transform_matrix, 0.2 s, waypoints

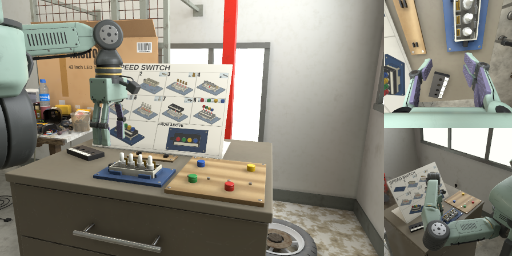R 608 147 70, -1 0 -100, -100 -9 1, 66. Base. Camera 81 -338 246, 88 42 -22, 44 -90 1
matrix: 0.085 -0.996 -0.006 0.608 -0.996 -0.085 -0.004 0.147 0.003 0.007 -1.000 0.070; gripper: 0.066
base: 0.000 0.000 0.000

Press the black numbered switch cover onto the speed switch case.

matrix: -0.134 -0.991 0.000 0.627 -0.991 0.134 0.007 0.244 -0.007 0.001 -1.000 0.064
